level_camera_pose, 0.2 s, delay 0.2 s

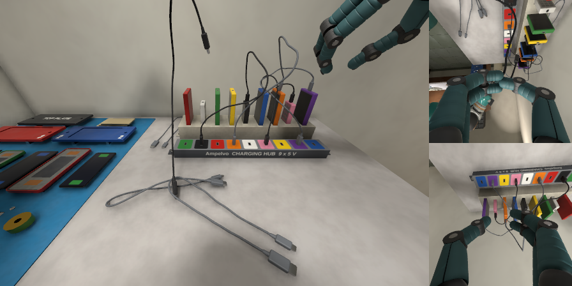R 210 16 275, 1 82 58, -100 0 1, 32, tips 0 -25 146, 12 24 147, -12 24 147. L -55 -74 299, 65 76 0, 9 -9 99, 0, tips 0 6 130, 12 -4 131, -12 -4 131. Base. Head 0 33. Camera 261, 0 54 84, 100 0 0
R553504319501582558400500501032t500500500i500500500m500500500 L486481325565576500509491599000t500500500i500500500m500500500 B500500500 E500500

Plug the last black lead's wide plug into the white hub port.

Ri500499500 L486483325t500493495i500506497m500506497
